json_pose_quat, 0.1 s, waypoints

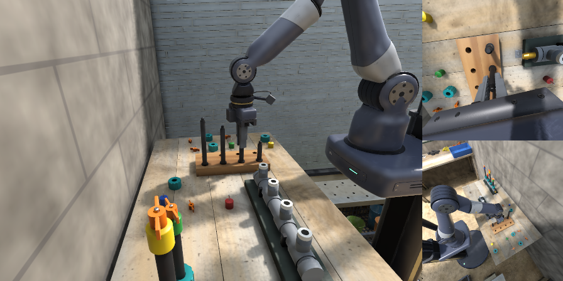R 478 -37 98, 0 0 -100, -17 99 0, 14. Base. Camera 628 636 401, -7 -92 -39, -99 10 -4
{"arm": {"position": [0.478, -0.037, 0.098], "rotation": [0.001, 0.084, -0.996, 0.000], "gripper": 0.014}, "base": [0.000, 0.000, 0.000]}

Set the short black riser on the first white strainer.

{"arm": {"position": [0.478, -0.037, 0.104], "rotation": [0.000, 0.084, -0.996, -0.003], "gripper": 0.008}, "base": [0.001, 0.000, 0.000]}
